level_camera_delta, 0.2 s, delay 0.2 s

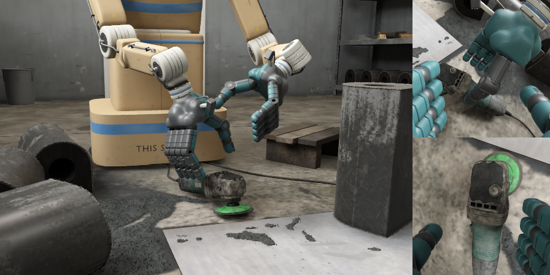R 9 276 1104, 38 92 6, -73 34 -59, 115, tips 0 -72 180, 43 69 184, 14 69 184, -14 69 184, -43 69 184. L 92 166 1163, -65 59 -47, -74 -37 56, 115, tips 0 72 180, 43 -69 183, 14 -69 183, -14 -69 183, -43 -69 183. Camera 408, 0 20 98, 100 -1 0

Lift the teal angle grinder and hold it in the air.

R502506500499501500501t500500500i500501500m500501500r500501500l500501500 L500500500500501500501i500500500m500500501r500500500l500500500
